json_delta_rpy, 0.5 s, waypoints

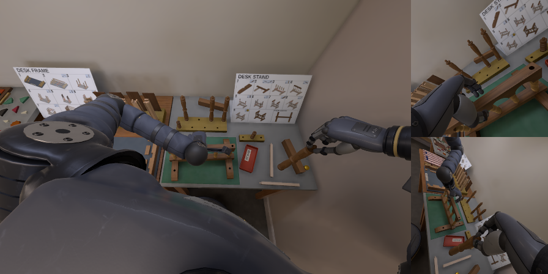R 397 -164 421, 4 9 -100, 36 93 9, 0, tips 15 38 124, 16 59 126, 7 44 67, -10 41 60, -21 40 54. L 354 175 169, 3 2 -100, -87 -48 -4, 37, tips 15 -21 124, 24 -73 125, 7 -73 125, -10 -42 59, -22 -41 54. Base. Head 27 62. Camera 107 29 802, 42 22 -88, 46 -89 0

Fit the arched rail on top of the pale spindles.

{"right": {"position": {"x": 0.0, "y": 0.1, "z": -0.1}, "thumb": {"thumb_x": 0.2, "thumb_y": 4.6, "thumb_z": -0.9}, "index": {"index_x": 0.7, "index_y": -4.9, "index_z": -1.3}, "middle": {"middle_x": 0.0, "middle_y": 0.0, "middle_z": 0.1}, "ring": {"ring_x": -0.2, "ring_y": 0.4, "ring_z": -0.9}, "little": {"little_x": 0.5, "little_y": 0.0, "little_z": 0.1}}, "left": {"position": {"x": 0.1, "y": 0.2, "z": 41.6}, "grip": 0.40, "thumb": {"thumb_x": 0.1, "thumb_y": 1.4, "thumb_z": 0.0}, "index": {"index_x": 0.1, "index_y": -0.7, "index_z": 0.0}, "middle": {"middle_x": -0.1, "middle_y": -0.8, "middle_z": 0.0}, "ring": {"ring_x": 0.1, "ring_y": 0.4, "ring_z": 6.1}, "little": {"little_x": 0.4, "little_y": 0.8, "little_z": 4.3}}}
